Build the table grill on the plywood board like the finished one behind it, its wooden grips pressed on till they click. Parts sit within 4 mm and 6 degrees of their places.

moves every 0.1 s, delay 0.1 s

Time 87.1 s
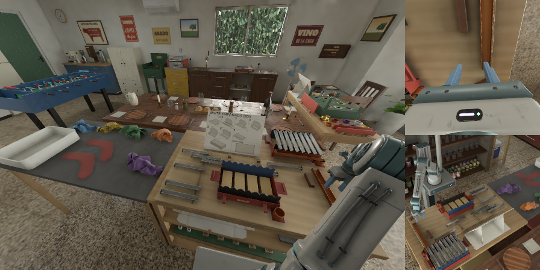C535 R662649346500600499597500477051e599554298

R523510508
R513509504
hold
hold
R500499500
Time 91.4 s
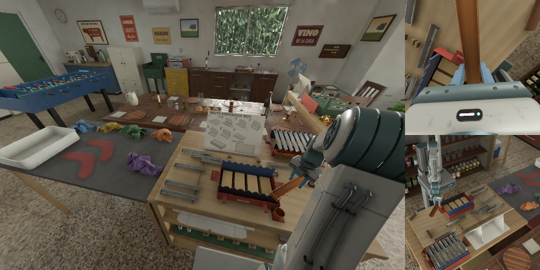C535 R607638345501600500542500409036e560529289

R445493486500519500500
R445494486499519501500
R446494487499518501500
R445496487500518500500
R445500487500518500500
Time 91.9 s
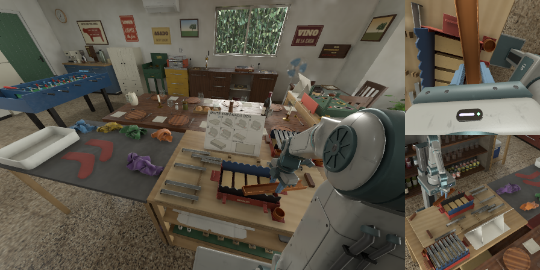C535 R578635339501600500509499400036e548524275

R448508487500517501500
R455517489500515501500
R471528493500511501500
R488534497500506500500
R498531500499503500500
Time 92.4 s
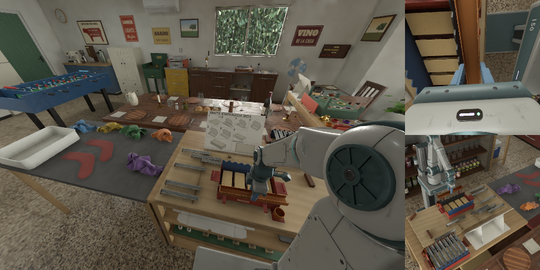C535 R554642334501600500481500402036e544523270

R500522500500502500500
R500511499
hold
R501499500
hold
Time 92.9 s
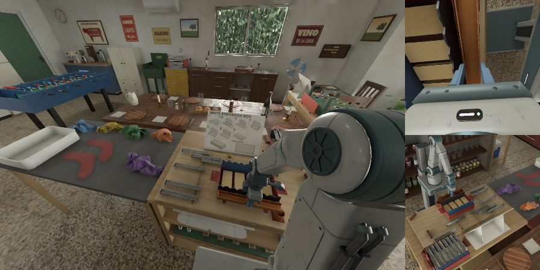C535 R553652333501600500478500403036e544525279

hold
hold
R501500500500500501500
R502501501
R503503501
R502503500
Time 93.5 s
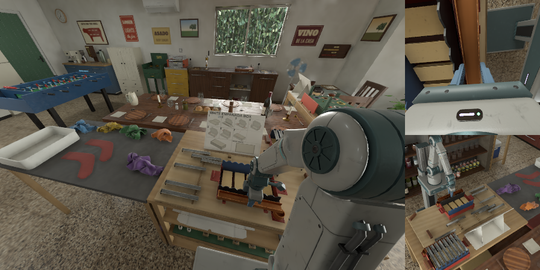C535 R554653334501600500478500403036e544525280

R501503499
R500501498
R499500498
R499500498
R500502499
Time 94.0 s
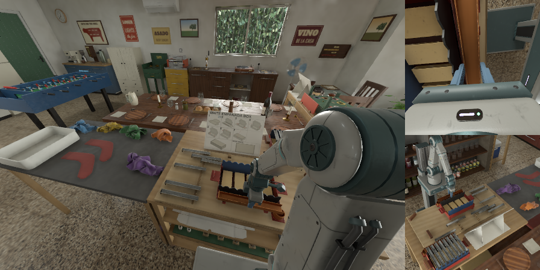C535 R554654333501600500478500402036e545525281

R500503500
R500503500
R499503501
R498502501
R498501501
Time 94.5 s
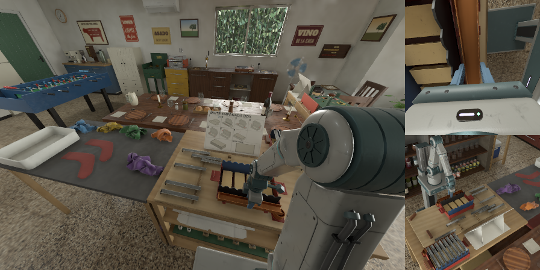C535 R554656333501600500478500403036e545526283

hold
R500500500
hold
hold
R500499500500500501510
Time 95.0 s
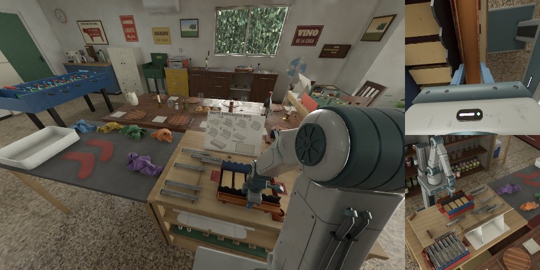C535 R554656333501600500478500403036e545526284

R500500500500500501506
hold
R500497500
R500491500
R500483500
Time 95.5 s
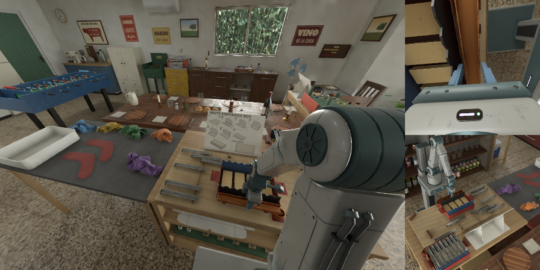C535 R554656333500600500478500403042e545526283

R501477500500499500500
R509471504500496500500
R523467509500493500497
R537473515500487500500
R547485519500481500500
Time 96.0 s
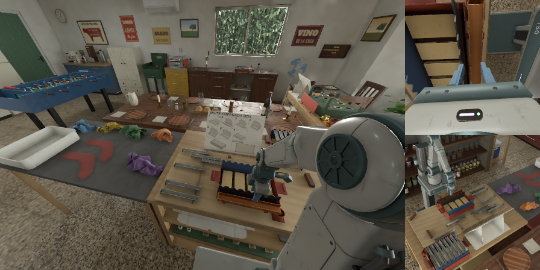C535 R560642336500600500485500401039e545523274

R552497522500478500500
R553503522500477500500
R553507521500476500500
R553509521500475500500
R553510522501475499500
